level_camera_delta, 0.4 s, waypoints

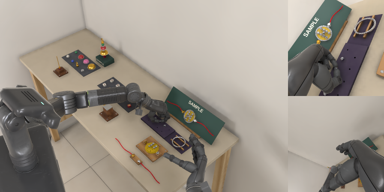R 83 882 706, -63 -17 76, 76 5 64, 96, tips 15 -12 123, 21 106 124, 4 106 125, -13 107 122, -28 104 102. L 32 1218 1129, 8 100 0, -100 8 -4, 0, tips 17 -34 107, 19 -54 109, 6 -43 69, -10 -40 62, -22 -39 56. Camera 1228, -3 68 73, 100 4 0

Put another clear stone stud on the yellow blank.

R500500500500500500500 L489480463501472499500t500499499i500503498m500500499r500499499l501499499
